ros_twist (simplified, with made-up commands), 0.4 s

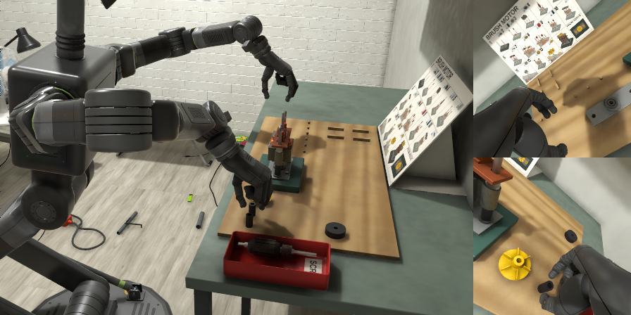R 487 -188 44, 0 0 -100, 98 -19 0, 15, tips 15 25 124, 15 68 125, 6 44 74, -9 40 66, -21 39 60. L 571 311 134, 0 0 -100, -98 19 0, 50, tips 15 -14 124, 23 -80 126, 6 -79 125, -10 -41 66, -22 -39 59. Base. Camera 452 -1085 601, 0 90 -44, 100 1 2

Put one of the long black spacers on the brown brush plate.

right_twist: {linear: {x: 0.000, y: -0.001, z: -0.002}, angular: {x: 0.00, y: 0.00, z: 0.00}}
right_gripper: {position: 0.012}
right_thumb: {thumb_x: -0.001, thumb_y: 0.010, thumb_z: 0.000}
right_index: {index_x: 0.001, index_y: -0.011, index_z: -0.001}
right_middle: {middle_x: 0.000, middle_y: 0.000, middle_z: 0.000}
right_ring: {ring_x: 0.000, ring_y: 0.000, ring_z: 0.000}
right_little: {little_x: 0.000, little_y: 0.000, little_z: 0.000}
left_twist: {linear: {x: 0.000, y: 0.000, z: 0.000}, angular: {x: 0.00, y: 0.00, z: 0.00}}
left_gripper: {position: 0.051}
left_thumb: {thumb_x: 0.000, thumb_y: 0.000, thumb_z: 0.000}
left_index: {index_x: 0.000, index_y: 0.000, index_z: 0.000}
left_middle: {middle_x: 0.000, middle_y: 0.000, middle_z: 0.000}
left_ring: {ring_x: 0.000, ring_y: 0.000, ring_z: 0.000}
left_little: {little_x: 0.000, little_y: 0.000, little_z: 0.000}
cmd_vel: {linear: {x: 0.000, y: 0.000}, angular: {z: 0.000}}
